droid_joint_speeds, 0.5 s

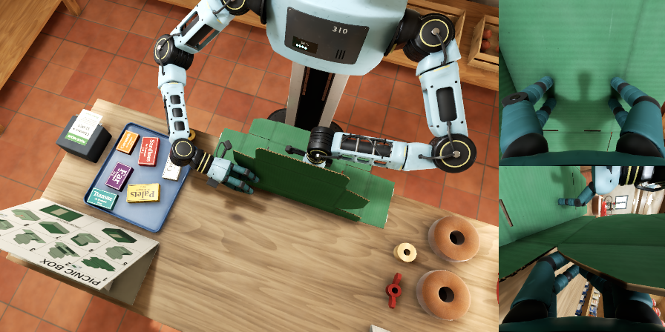R joints 30 45 -46 89 123 -58 -82, 466 -73 967, 2 95 -32, 6 32 95, 0, tips 18 -3 130, 19 8 131, -19 2 129, -19 -10 130. L joints 65 36 -97 118 61 -81 85, 333 77 876, 0 0 -100, -100 1 0, 80, tips 19 48 131, 19 -48 131, -19 -48 131, -19 50 131. Torso joints 771. Base. Camera 745 57 1960, -31 -15 -94, -34 94 -3

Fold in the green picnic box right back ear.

[0.03, -0.34, 0.08, -0.68, 0.36, -0.03, 0.47, 1.00, -0.001, 0.000, -0.001, 0.000, -0.002, -0.001, 0.000, -0.003, -0.001, 0.000, 0.003, -0.001, 0.00, 0.00, 0.00, 0.00, 0.00, 0.00, 0.00, 0.26, 0.000, 0.000, 0.000, 0.000, 0.000, 0.000, 0.000, 0.000, 0.000, 0.000, -0.003, 0.001, 0.000, 0.000, 0.000, 0.000]
